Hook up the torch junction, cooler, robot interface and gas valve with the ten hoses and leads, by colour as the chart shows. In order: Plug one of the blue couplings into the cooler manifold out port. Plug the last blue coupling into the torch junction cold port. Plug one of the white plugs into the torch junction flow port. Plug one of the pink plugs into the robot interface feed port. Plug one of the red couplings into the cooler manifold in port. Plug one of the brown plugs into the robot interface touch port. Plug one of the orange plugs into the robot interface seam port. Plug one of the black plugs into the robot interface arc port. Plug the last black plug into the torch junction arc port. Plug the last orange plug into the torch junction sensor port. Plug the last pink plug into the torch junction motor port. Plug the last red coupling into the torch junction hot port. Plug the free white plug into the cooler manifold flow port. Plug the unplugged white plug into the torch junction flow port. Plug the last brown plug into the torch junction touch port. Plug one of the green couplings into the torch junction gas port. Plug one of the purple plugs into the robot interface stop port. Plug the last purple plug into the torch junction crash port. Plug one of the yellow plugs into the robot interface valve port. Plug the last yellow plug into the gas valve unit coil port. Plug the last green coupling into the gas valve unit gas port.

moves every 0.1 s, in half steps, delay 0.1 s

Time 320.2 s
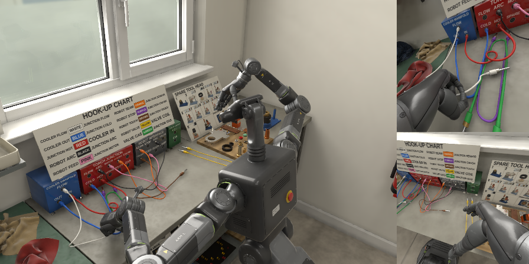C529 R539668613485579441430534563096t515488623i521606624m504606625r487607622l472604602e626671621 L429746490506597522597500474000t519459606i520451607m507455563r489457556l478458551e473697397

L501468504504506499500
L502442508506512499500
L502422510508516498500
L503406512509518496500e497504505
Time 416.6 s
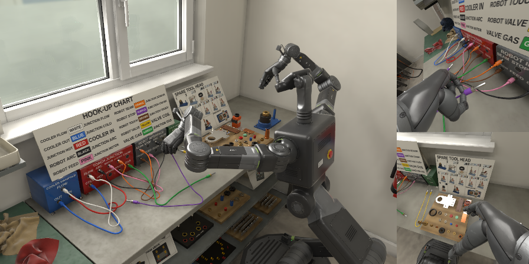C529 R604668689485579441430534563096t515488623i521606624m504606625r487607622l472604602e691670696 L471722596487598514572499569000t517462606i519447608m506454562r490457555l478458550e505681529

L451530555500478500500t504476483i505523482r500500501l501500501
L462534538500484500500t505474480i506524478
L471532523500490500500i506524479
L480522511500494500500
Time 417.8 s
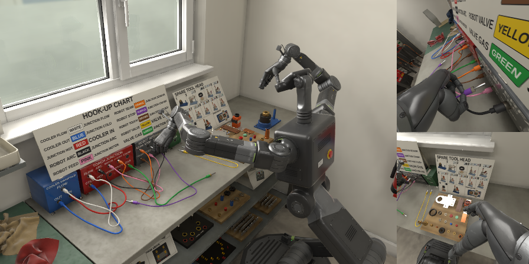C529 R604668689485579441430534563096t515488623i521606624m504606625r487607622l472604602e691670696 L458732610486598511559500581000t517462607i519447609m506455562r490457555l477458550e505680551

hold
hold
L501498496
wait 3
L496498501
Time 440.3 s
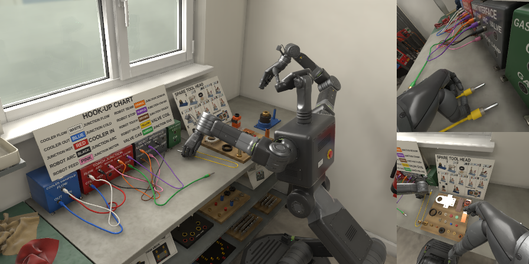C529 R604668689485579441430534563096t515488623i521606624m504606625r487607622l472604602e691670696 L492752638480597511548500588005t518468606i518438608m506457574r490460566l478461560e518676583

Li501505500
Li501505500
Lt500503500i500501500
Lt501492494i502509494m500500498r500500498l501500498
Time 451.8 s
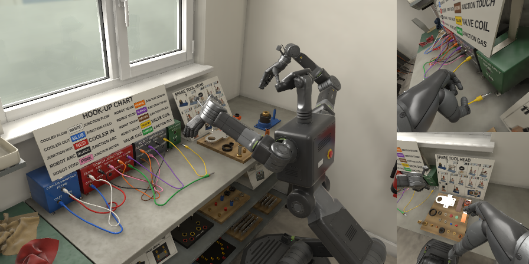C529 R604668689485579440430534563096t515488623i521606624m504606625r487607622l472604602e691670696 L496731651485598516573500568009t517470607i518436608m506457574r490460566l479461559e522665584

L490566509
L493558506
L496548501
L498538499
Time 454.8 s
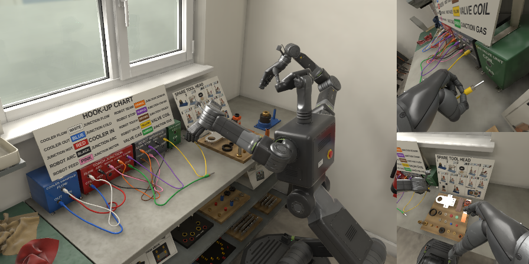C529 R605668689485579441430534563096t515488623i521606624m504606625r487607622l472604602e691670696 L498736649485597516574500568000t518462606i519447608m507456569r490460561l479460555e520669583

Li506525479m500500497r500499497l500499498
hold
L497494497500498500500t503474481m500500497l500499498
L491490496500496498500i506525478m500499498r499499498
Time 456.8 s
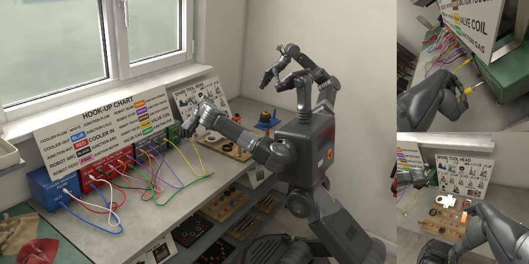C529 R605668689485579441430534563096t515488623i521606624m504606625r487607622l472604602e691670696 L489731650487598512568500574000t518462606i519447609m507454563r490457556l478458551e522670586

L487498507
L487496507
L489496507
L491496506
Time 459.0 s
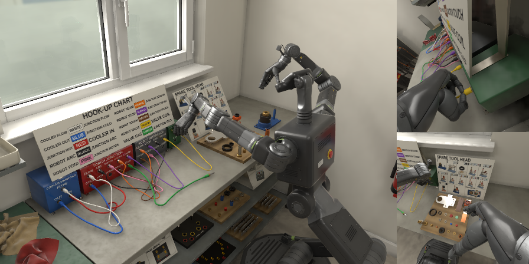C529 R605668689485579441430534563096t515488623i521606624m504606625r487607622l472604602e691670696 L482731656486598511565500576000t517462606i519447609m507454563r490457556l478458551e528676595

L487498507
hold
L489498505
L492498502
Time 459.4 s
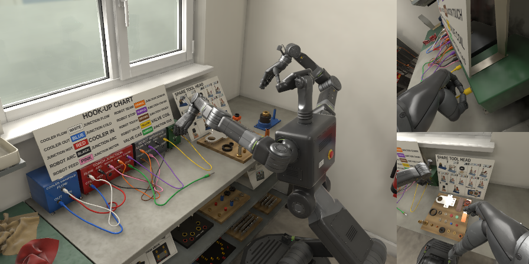C529 R605668689485579441430534563096t515488623i521606624m504606625r487607622l472604602e691670696 L481731656486598511565500576000t517461606i519447609m507454563r490457556l478458551e529677596

L498498499
L501498496
hold
L501496496
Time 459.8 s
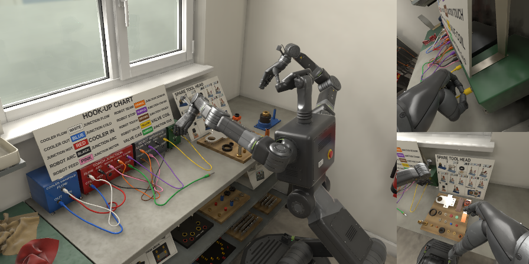C529 R604668689485579440430534563096t515488623i521606624m504606625r487607622l472604602e691670696 L481731656486598512565500576000t517461606i519447609m507454563r490457556l478458551e527676595

hold
hold
L500496498
L498498500t503481488i504518485m500501503r500501502l500501501
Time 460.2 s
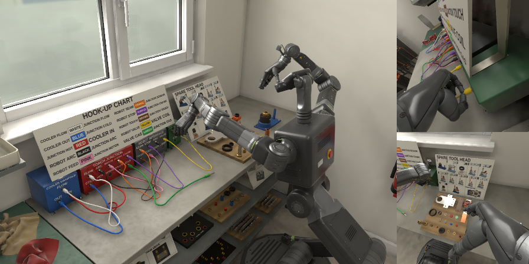C529 R604668689485579440430534563096t515488623i521606624m504606625r487607622l472604602e691670696 L482731656486598512565500576000t517462606i519447609m507454563r490457556l478458551e527675594

Lt501495496i501503495m500501506r500501503l501502505
Lt500507500i499491499m500502510r500502508l500501506
Lt500509500i498489499r500501505l501502507
L498496499t500510502i498489500
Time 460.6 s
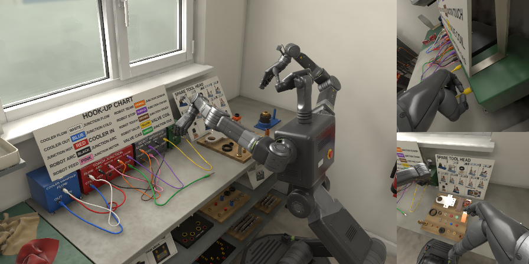C529 R605668689485579441430534563096t515488623i521606624m504606625r487607622l472604602e691670696 L481731656486598512565500576000t517464605i519443607m507457570r490459561l478460556e528676595

L500488498t500506501i499495500m500500502r500500502
L503478495500502500500t500501500i500499500l500500501
L512466489500508500500i500502500r500500502
L518458479500516500500r500500502
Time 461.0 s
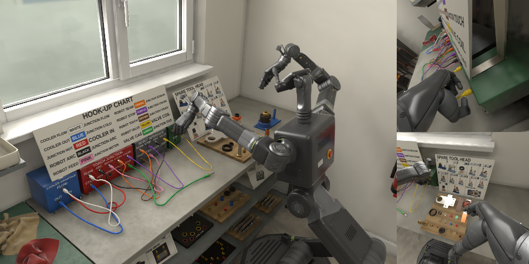C529 R604668689485579440430534563096t515488623i521606624m504606625r487607622l472604602e691670696 L481729657486598512565500576010t517471607i517435608m507457574r490459564l479461559e528675595

L527454467502528501500t500499500
L536456452502538501500r500501501e453446408
L540468435500548500500
L539480423500554500500
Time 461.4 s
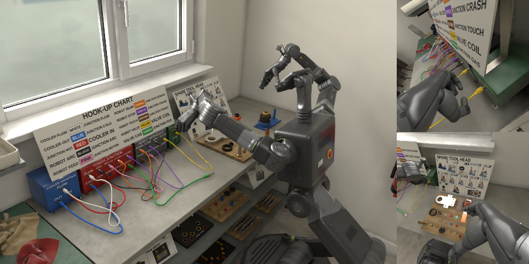C529 R604668689485579440430534563096t515488623i521606624m504606625r487607622l472604602e691670696 L486722651487598515577501564008t517470606i518436608m507457574r490459566l479461559e521665582

L534494412500558498500
L531500408501560498500
L529504405501560498500
L529506405502560500500
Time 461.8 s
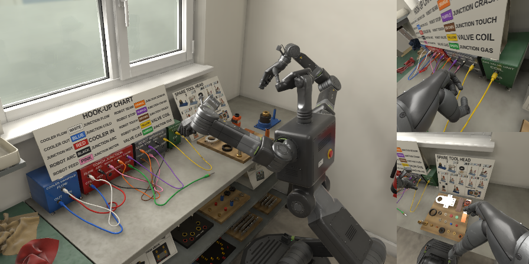C529 R604668689485579440430534563096t515488623i521606624m504606625r487607622l472604602e691670696 L494720634494598519597500526008t517470606i518436608m507457574r490460566l479461559e512659557

L527504405500560500500
L525504406500560500500
L525506406500558498500
L524508404501558498500
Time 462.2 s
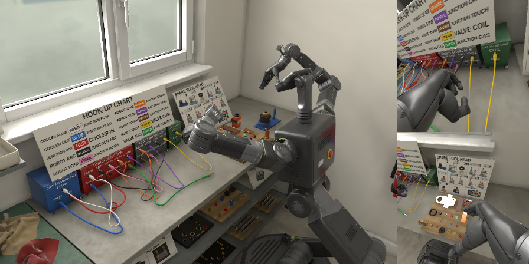C529 R605668689485579440430534563096t515488623i521606624m504606625r487607622l472604602e691670696 L499721616502598520599501486008t517470606i518436608m507457574r490460566l479461559e510663528

L525510408501558498500
L526516410501560498500
L527526415502560500500
L526536422502558500500
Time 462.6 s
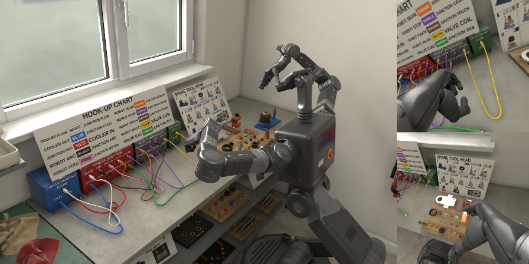C529 R604668689485579440430534563096t515488623i521606624m504606625r487607622l472604602e691670696 L504724598511598519586500449008t517470606i518436608m507457574r490460566l479461559e516676499

L523540433500552500500
L519536444500544500500
L515528461500532500500
L510518475500522500500
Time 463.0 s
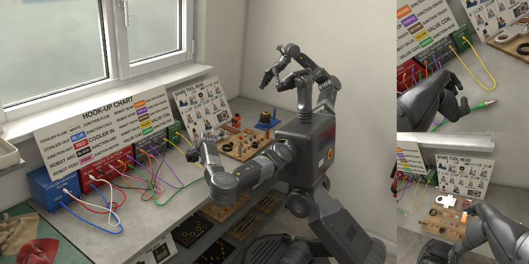C529 R604668689485579441430534563096t515488623i521606624m504606625r487607622l472604602e691670696 L509731585517597515565501424008t517470606i518436608m507457574r490460566l479461559e527688482

L505510486500512498500
L502504493
hold
hold
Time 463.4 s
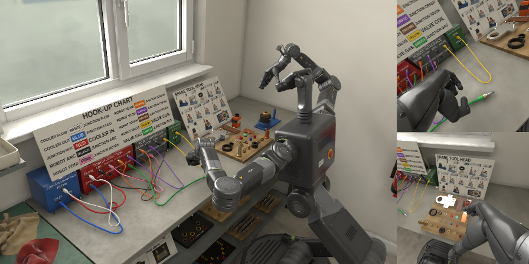C529 R604668689485579441430534563096t515488623i521606624m504606625r487607622l472604602e691670696 L510733583518597514559500419008t517470606i518436608m507457574r490460566l479461559e530691479

hold
hold
hold
L500498502
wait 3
L504510501
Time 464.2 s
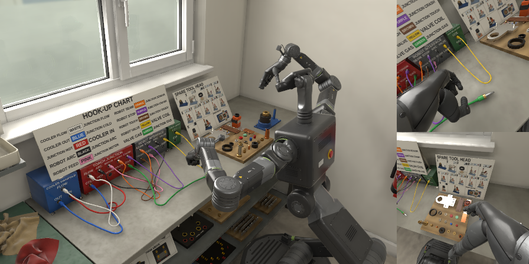C529 R604668689485579441430534563096t515488623i521606624m504606625r487607622l472604602e691670696 L510733583518597514559500419008t517470606i518436608m507457574r490460566l479461559e530691479

L509522502500502500500
L516542506
L519556510
L519560510500502500500
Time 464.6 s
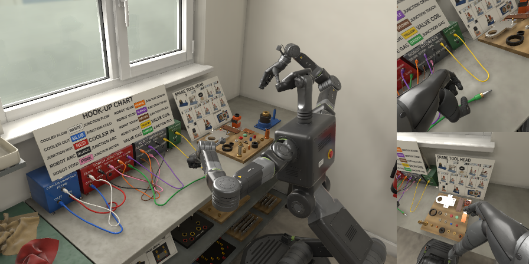C529 R604668689485579441430534563096t515488623i521606624m504606625r487607622l472604602e691670696 L512739584519597513558500419008t517470606i518436608m507457574r490460566l479461559e530691479

L514554507
L509542504
L506534501
L502524500
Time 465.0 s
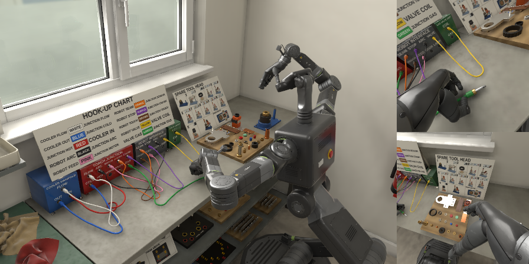C529 R604668689485579441430534563096t515488623i521606624m504606625r487607622l472604602e691670696 L514748585519597513557500418008t517470606i518436608m507457574r490460566l479461559e528691481

L500516500
hold
hold
L500500498
hold
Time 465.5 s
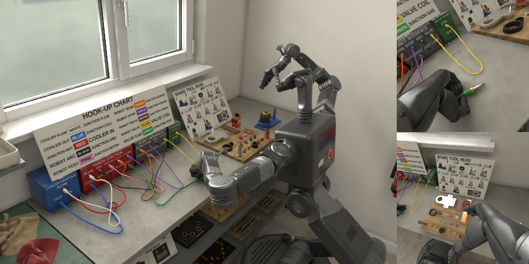C529 R604668689485579441430534563096t515488623i521606624m504606625r487607622l472604602e691670696 L514752585519597513558500418008t517470606i518436608m507457574r490460566l479461559e527691482

hold
L501496498t500496500i500505500
L501494496
L501492498i501505500
Lt500498500i501505500
Lt500498500i501505500
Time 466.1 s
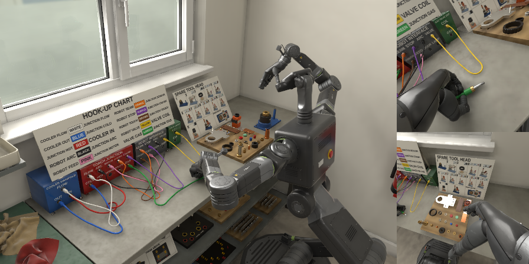C529 R604668689485579441430534563096t515488623i521606624m504606625r487607622l472604602e691670696 L514751585519597513558500418002t517466606i518441608m507457574r490460566l479461559e528691481

Lt500498500i500505500
Lt500497500i500505500
Lt500501500i500501500
L501490498t501490495i502510494m500500499r500500499l500500499
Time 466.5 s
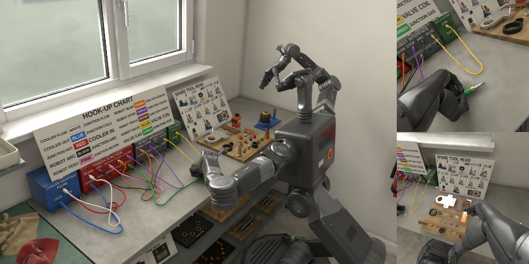C529 R604668689485579441430534563096t515488623i521606624m504606625r487607622l472604602e691670696 L514751585519597513558500418000t517464607i519446608m507457574r490460566l479461559e528691481

L500476498t503480487i504519486m500500497r500500497l501500497
L497452497t504478485i505520484
L492436494t503477484i505521483m500500497r500500497
L490434492t503477484i505522482m500500497r500500497l500500498
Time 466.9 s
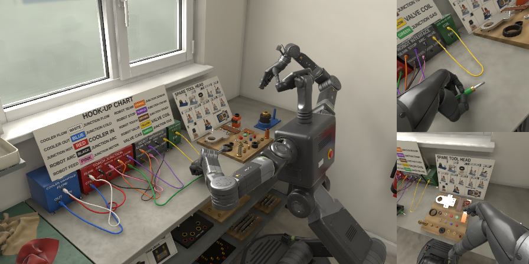C529 R604668689485579441430534563096t515488623i521606624m504606625r487607622l472604602e691670696 L514748585519597513558500418000t518463606i519447608m507457572r490460564l479461558e529691480

L492444492t503477484m500500497l500500498
L495466495m500500497r500500497l500499498
Lt504476483i506523481m500500497r500500497l501499498
Lt504475482i506524480m500500497l501499498
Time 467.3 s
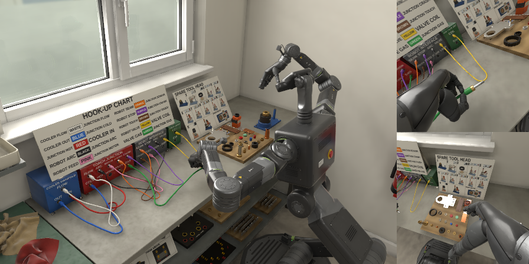C529 R604668689485579441430534563096t515488623i521606624m504606625r487607622l472604602e691670696 L513736583519597513558500418000t518462606i519447608m507457568r490460560l479461555e530691479

hold
Lt504474481i507525478m500499498r500499498l500499498
hold
hold
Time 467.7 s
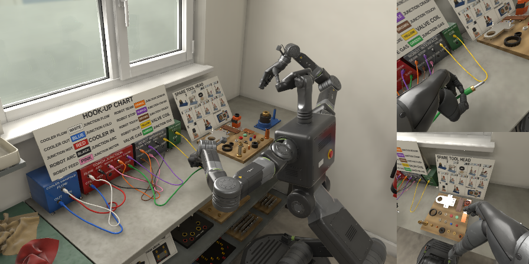C529 R604668689485579441430534563096t515488623i521606624m504606625r487607622l472604602e691670696 L512736583519597513558500418000t518462606i519447609m507456565r491460558l479460552e530691479

Lm500499498r499499499l499499499
hold
L501488506500496502500
L501476512500488502500r500498499
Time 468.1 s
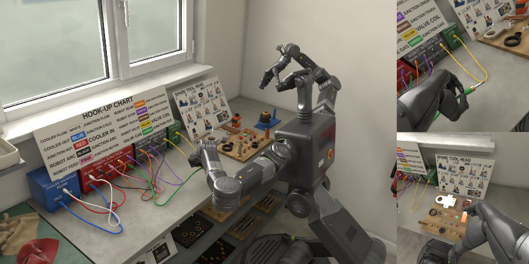C529 R604668689485579441430534563096t515488623i521606624m504606625r487607622l472604602e691670696 L512736583519597513558500418000t518462606i519447609m507455563r490459556l478458551e530691479

L504454526500474502500
L505436538498462500500
L504422550498452500500e448442566
L501420557498444500500e444420583
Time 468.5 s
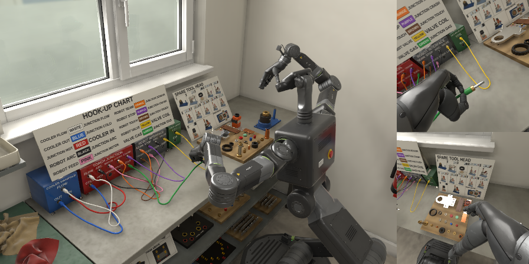C529 R604668689485579441430534563096t515488623i521606624m504606625r487607622l472604602e691670696 L513729588516597516569500428000t518462606i519447609m507455562r490457556l478458551e526688484

L496434561500438500500
L492454560500436500500
L486472561500436500500
L483488560500436500500
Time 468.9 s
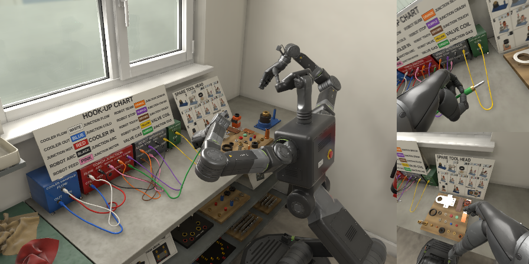C529 R604668689485579441430534563096t515488623i521606624m504606625r487607622l472604602e691670696 L512716600509598520592500460000t518462606i519447609m507455562r490457556l478458551e515672501

L481496558502436500500
L481498558502438501500
L477502559500438502500e495462627
L471508560500438500500e504468627
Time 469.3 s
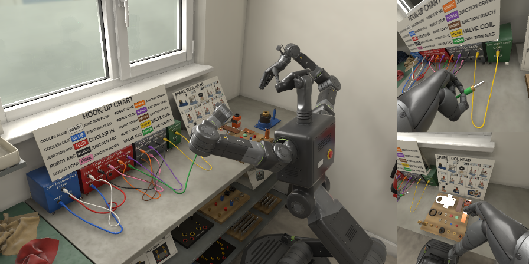C529 R604668689485579441430534563096t515488623i521606624m504606625r487607622l472604602e691670696 L507715612500597522600500502000t518462606i519447609m507455562r490457556l478458551e510662525

L462516565498436500500e507486630
L453524569496438499500e509508632
L445540573495440497500e513522631
L439552572495444497500e516538628
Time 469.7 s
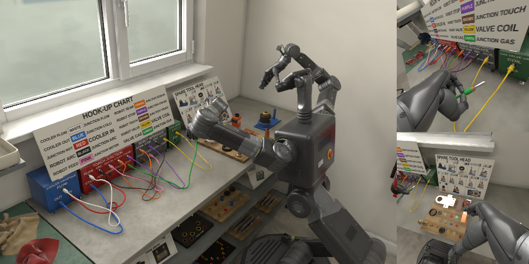C529 R605668689485579441430534563096t515488623i521606624m504606625r487607622l472604602e691670696 L501717623492598520592500538000t518462606i519447609m507455562r490457556l478458551e511659550

L447566564495452497500
L458582555497462497500
L475580549500474498500
L492574543500486502500
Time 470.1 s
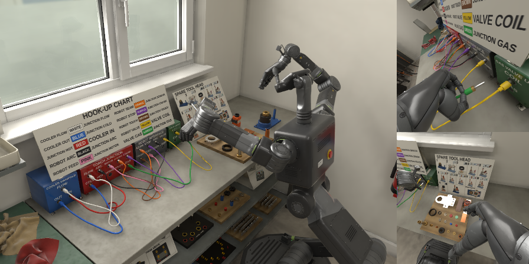C529 R604668690485579440430534563096t515488623i521606624m504606625r487607622l472604602e691671696 L490731638489599511571500571000t518462606i519447609m507455562r490457556l478458551e515668573

L505556538
L512536534
L512520526502502500500
L510510516
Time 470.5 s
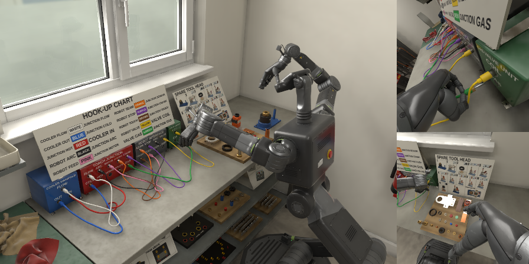C529 R605668689485579441430534563096t515488623i521606624m504606625r487607622l472604602e691670696 L490743646487599510566501575000t518462606i519447609m507455562r490457556l478458551e519677584

L506502507
L502500501500502500500
hold
hold
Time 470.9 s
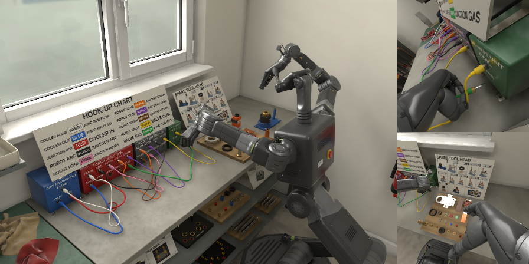C529 R604668689485579441430534563096t515488623i521606624m504606625r487607622l472604602e691670696 L491744649488599511567500574000t517462607i519447609m507455562r490457556l478458551e520678586

hold
hold
hold
hold
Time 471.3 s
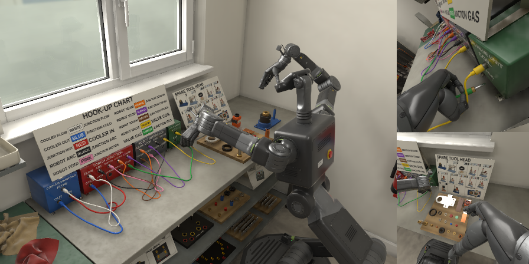C529 R604668689485579440430534563096t515488623i521606624m504606625r487607622l472604602e691670696 L491744649488599511567500574000t517462607i519447609m507455562r490457556l478458551e520678586

L501496496
Lt505473479i507526476
hold
hold
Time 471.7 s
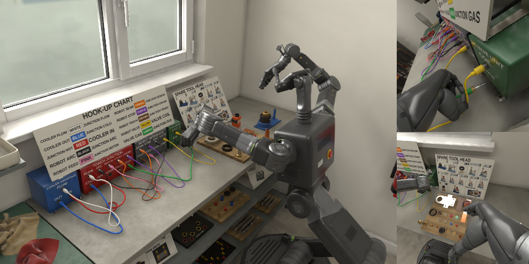C529 R604668689485579440430534563096t515488623i521606624m504606625r487607622l472604602e691670696 L491744648488599511567500574000t517462607i519446609m507455562r490457556l478458551e520678586

L496498501502496501500
L491498504503492503500
L488496509505488505500
L486496512505488505500
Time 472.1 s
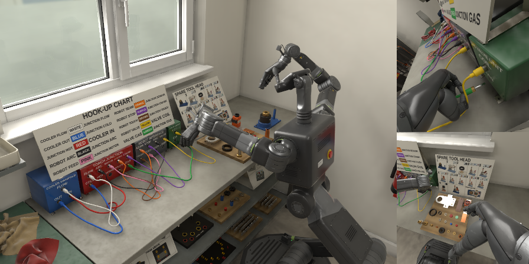C529 R604668689485579441430534563096t515488623i521606624m504606625r487607622l472604602e691670696 L490744649486598511565500576000t517462607i519446609m507455562r490457556l478458551e520678587

L486496512
L485496508502496501500
L487496505
L489498507
